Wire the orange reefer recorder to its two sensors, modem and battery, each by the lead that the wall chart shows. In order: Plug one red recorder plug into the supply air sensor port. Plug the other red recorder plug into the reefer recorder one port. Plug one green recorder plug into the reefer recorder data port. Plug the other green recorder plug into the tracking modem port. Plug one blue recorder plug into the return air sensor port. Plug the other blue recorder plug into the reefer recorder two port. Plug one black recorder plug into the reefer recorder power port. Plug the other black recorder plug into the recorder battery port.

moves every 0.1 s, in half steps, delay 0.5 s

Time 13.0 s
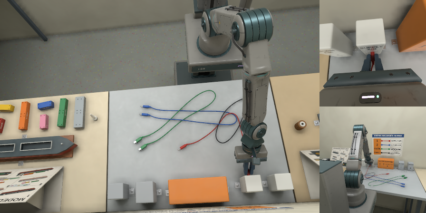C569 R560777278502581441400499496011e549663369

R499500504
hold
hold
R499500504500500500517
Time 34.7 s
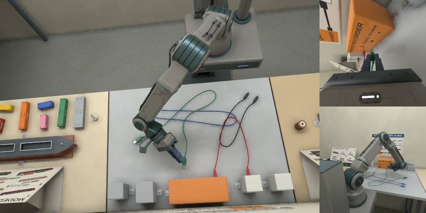C569 R494771290565542437450586507012e504680359

hold
R501500498
hold
hold
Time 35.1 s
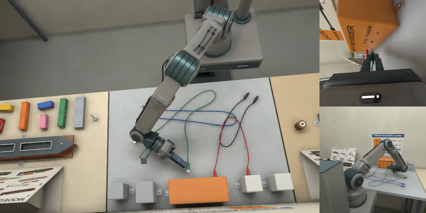C569 R497775285578528445467594501012e497693354

hold
R501500496500500497500
R501502491501500496500
R501502488501500496500
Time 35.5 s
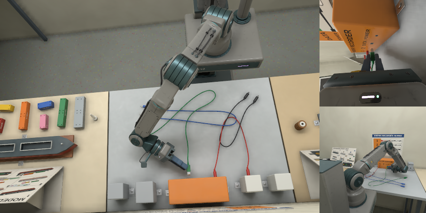C569 R498775284580526446470595501012e496696353

R501500488501498496500
R501502488501498496500
R501504488501500496500
R503502490501500496500
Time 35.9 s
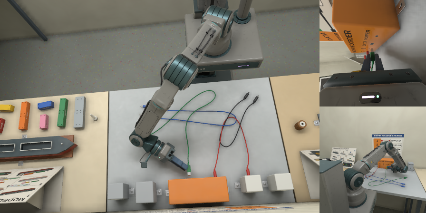C569 R498775283580525446471596501012e496696353

R501500491
hold
hold
hold
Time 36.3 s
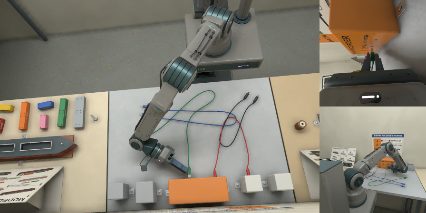C569 R498776281582523447474596501012e495699352

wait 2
R500500497
R499500494501502498500
R501500491
R501500491500500497500
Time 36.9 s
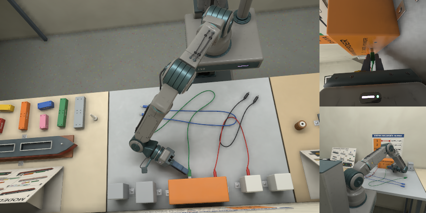C569 R498776279582522447475597502012e495701352

R500500493499500494497
R500500493500502490500
R501500491501502488500
R501500491500502490500
R503500492500502493497
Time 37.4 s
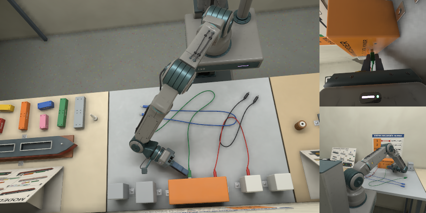C569 R498776278582521447476597502012e495701352

R503500492502500497500
R503500492501500498500
R504500491499502502500
hold
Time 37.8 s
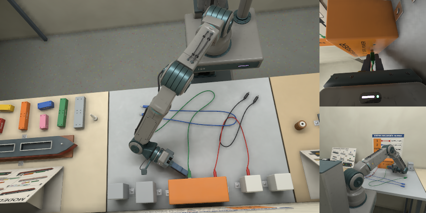C569 R498776278583516447483598503012e493704352

R503500492
hold
hold
R501500496500500500523
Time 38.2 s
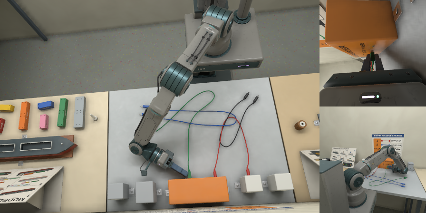C569 R498776277584514447485599503012e492706351

R500500500
R499500502
R499498504500502500500
R500498503495500506500
R502498501492500514500
R502498504495500524500
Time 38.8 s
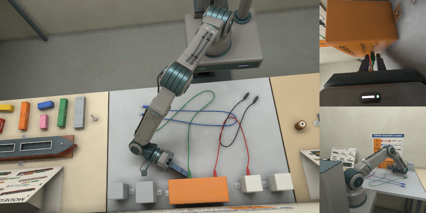C569 R498776277584515448484599503034e492705351

R504498505497498532500
R503498502499498536500e541456498
R503498500499500536500
R504498501499500536500
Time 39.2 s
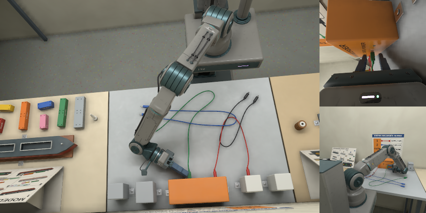C569 R498776277583516447481598501035e492705351

R503498502499500536500
R503500502499500536500
R504500501499500536500
R504500501500498534500
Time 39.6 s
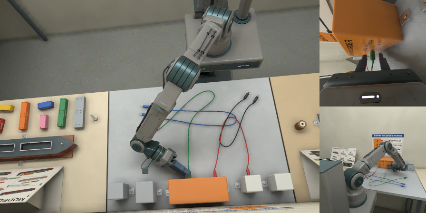C569 R499776278578533447460592498035e498697352

R502500501500498534500
R503502500499500536500
R503500500499500536500e553470508
R504500501499500536500
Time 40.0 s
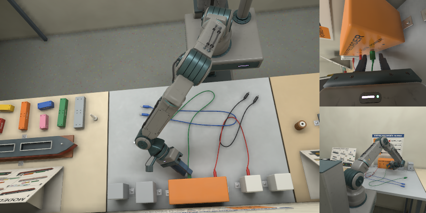C569 R499776278567551446438578497035e507688353

R503502500497500535500
R501502498497500535500
R501502498499500536500
R501500498499500536500
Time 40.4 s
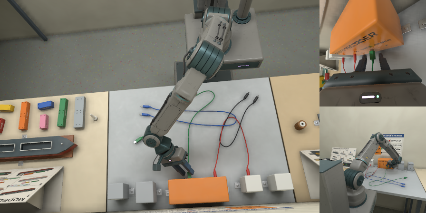C569 R500776278552566445420560496035e516680355

R503502500500500534500
R501502498499500536500
R501502498499500536500
R501502498499500529500
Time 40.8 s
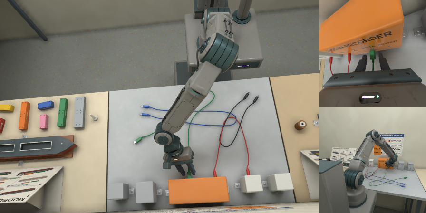C569 R500776278534576444408538495035e526675357

R500500497500500520500
R498502499500500510500
hold
R500500500
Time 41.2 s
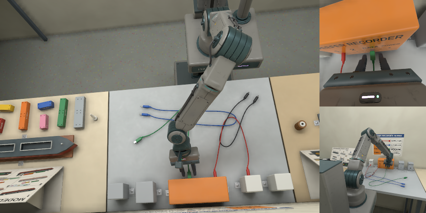C569 R501776278513581443401513495035e535671360

hold
R500500500500500500465
R498500499
hold
